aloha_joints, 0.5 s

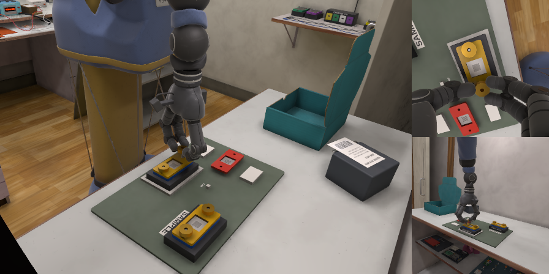R joints -21 130 -5 126 -45 14 -12, 534 -546 58, 0 -1 -100, -86 52 0, 14, tips 0 -19 158, 15 18 159, -15 17 160. Torso joints 593. Base. Camera 844 -1120 498, -35 78 -52, 89 44 8
[-0.361, 2.274, -0.095, 2.191, -0.783, 0.245, -0.206, 0.09, 0.000, -0.019, 0.158, 0.015, 0.018, 0.159, -0.015, 0.017, 0.160, 0.593, 0.000, 0.000, 0.000]

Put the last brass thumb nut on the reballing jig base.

[-0.373, 2.271, -0.090, 2.192, -0.778, 0.236, -0.206, 0.00, 0.000, -0.014, 0.155, 0.015, 0.013, 0.157, -0.015, 0.012, 0.158, 0.593, 0.000, 0.000, 0.000]
